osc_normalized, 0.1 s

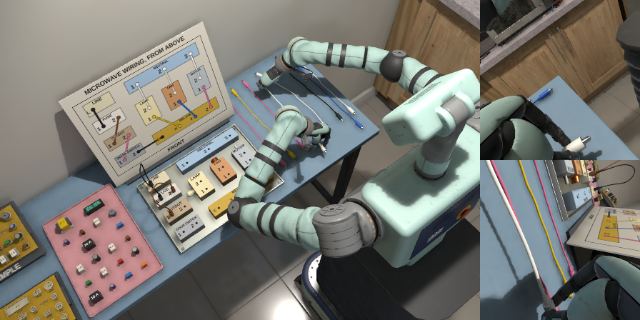R 667 5 36, 46 0 -89, 0 100 0, 1, tips 12 30 105, 13 50 106, 6 37 56. L 360 7 39, -22 0 -98, 1 100 0, 2, tips 13 -29 105, 13 -49 106, 6 -37 54. Base. Camera -118 570 1289, 42 -23 -88, -58 -81 -6

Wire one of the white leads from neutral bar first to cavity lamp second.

[0.000, 0.000, 0.000, 0.000, 0.000, 0.000, 1.00, 0.000, 0.000, 0.000, 0.000, 0.000, 0.000, 0.000, 0.000, 0.000, 0.000, 0.000, 0.000, 0.000, 0.000, 0.000, 1.00, 0.000, 0.000, 0.000, 0.000, 0.000, 0.000, 0.000, 0.000, 0.000, 0.000, 0.000, 0.000]
